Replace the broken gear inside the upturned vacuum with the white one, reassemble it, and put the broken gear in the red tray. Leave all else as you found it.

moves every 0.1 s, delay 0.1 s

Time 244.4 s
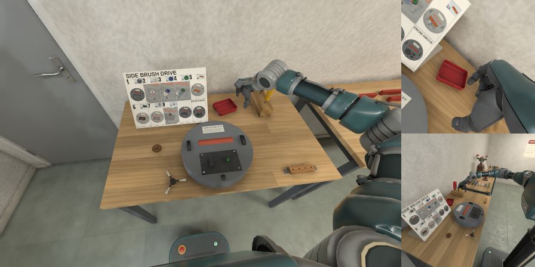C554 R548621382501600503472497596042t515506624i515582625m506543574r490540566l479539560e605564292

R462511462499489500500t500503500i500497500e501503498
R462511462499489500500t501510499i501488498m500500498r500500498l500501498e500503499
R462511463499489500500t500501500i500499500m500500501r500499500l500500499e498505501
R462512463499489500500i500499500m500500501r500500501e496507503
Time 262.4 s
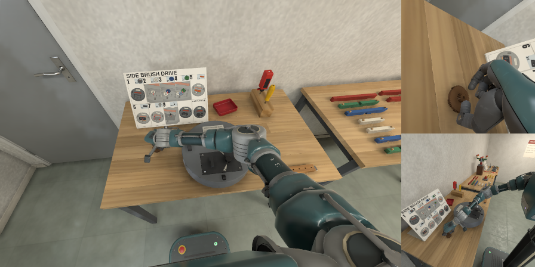C554 R446673354504598518416494553011t518528606i518566608m506543575r490540566l479539560e539596310

R499509499
hold
hold
Rt500502501i500497500
Rt500504501i501495500
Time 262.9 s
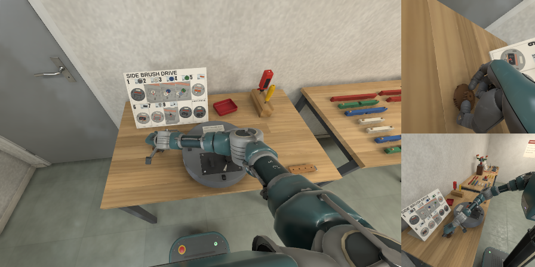C554 R446677354504598518416494553011t518528606i518566608m506543575r490540566l479539560e537598308

hold
Rt500504500i501495500
Ri500495500
Ri499500500
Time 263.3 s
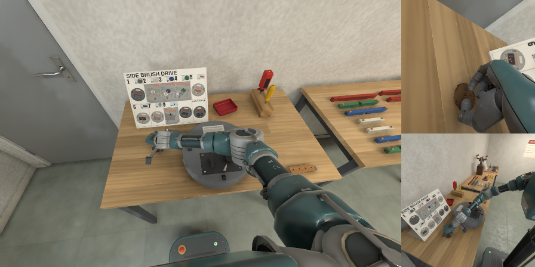C554 R446676354504598518416494553004t518533607i519561608m506543575r490540566l479539560e537598308

Rt500499499i500498499
Rt500503498i501495497m500500498r500500498l500500498
Rt501507496i502491495m500500497r500500497
Rm500500497l500500497
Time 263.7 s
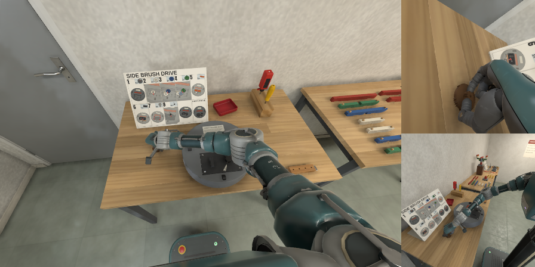C554 R446677354504598518416494553003t517533606i518559607m506543574r491540565l479539559e537598308

Rt501503498i501496498m500500497r500500497l501500497
Rm500500497r500500497
Rt500503498m500500497l501501498
Rm500500497r499500497l500500498
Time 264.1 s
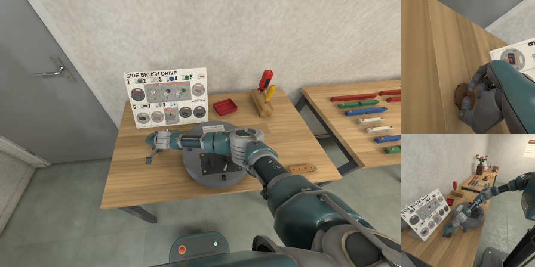C554 R446677354504598518416494553002t518533606i519559607m506543570r491540562l480539555e537598308

hold
Rm500500497r500500497l500500498
hold
Rm500500497r500501498l500501498
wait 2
R499499498m500501499r500501499l500501499
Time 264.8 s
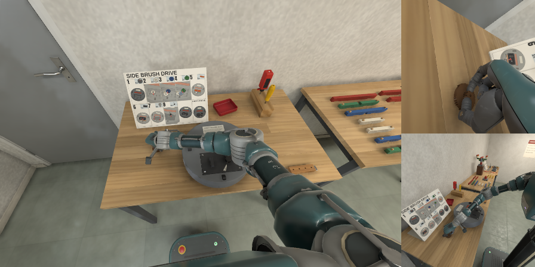C554 R446677354504598518416494553002t518534606i519559607m506543564r490540557l479540552e537598308

hold
hold
Rt500501499i500497499m500501499r499501499
Rl500501500
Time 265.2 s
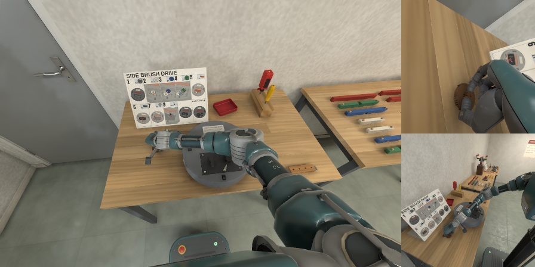C554 R446676354504598518416494553003t518534606i519559607m506544563r490541557l478541551e537598308

R500495499r499502500
R500487499m500500501r500501500
R504475501r500501501l501499501
R512465504t499500499m500500502r500500501e519480513
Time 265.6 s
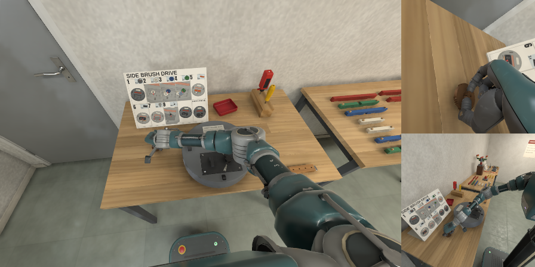C554 R446673354504598518416494553003t518533606i518559608m506545563r490543556l478542551e538597309

R523460508t499501499
R532461511
R538462514499499500500t500502499
R540463515i500496498m500500499r500500499
